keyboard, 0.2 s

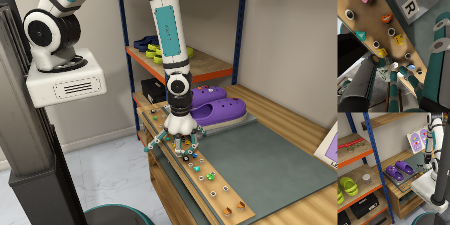R 20 504 628, 0 100 0, 40 0 -92, 26, tips 0 -21 147, 112 -37 129, 12 17 147, -12 17 146, -113 -37 129. Base. Camera 541, -2 49 87, 100 5 0

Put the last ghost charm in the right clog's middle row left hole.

> f3 s1 x1
